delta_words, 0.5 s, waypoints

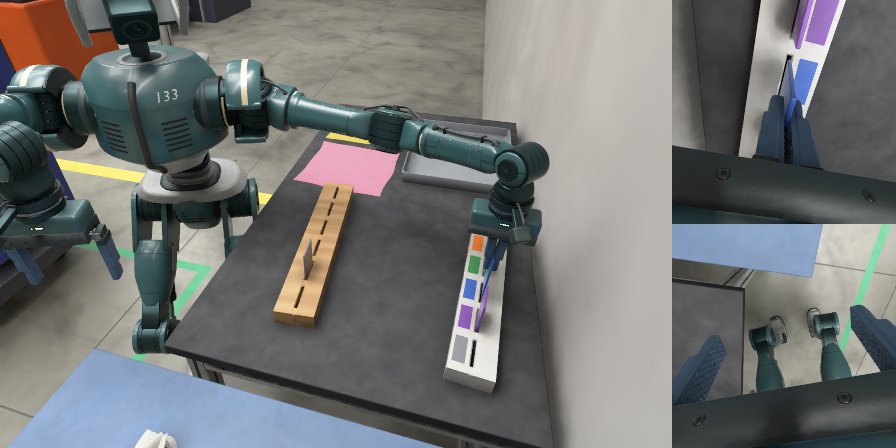R -403 453 454, 0 100 0, -100 0 -8, 110. L 289 537 563, 0 100 -1, -94 0 35, 3. Base. Camera 654, 0 62 78, 100 0 0

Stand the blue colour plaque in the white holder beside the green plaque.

R right 0 L right 1 down 18 away 1 close 3 B500500500
